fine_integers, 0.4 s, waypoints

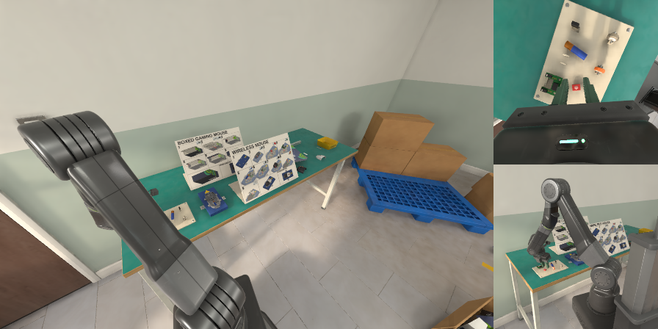R 506 189 38, 22 -26 -94, -77 -63 0, 28. Base. Head -20 34. Camera -86 -29 687, 77 -29 -57, -35 -94 0
50640,18912,3753,26722,-12638,4684,2814,0,0,0,-3523,6006

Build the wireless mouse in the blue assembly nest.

50654,18911,2516,26734,-12661,4691,1414,19,-67,0,-3523,6006
